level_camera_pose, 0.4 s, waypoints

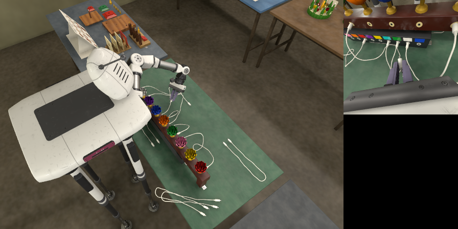R -23 1321 1051, -38 71 -59, -83 2 55, 10. Base. Camera 2248, -2 82 57, 100 2 0
R494830513462571441417502555010 B500500500

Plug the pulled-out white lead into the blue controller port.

R476848511442571459442500582000
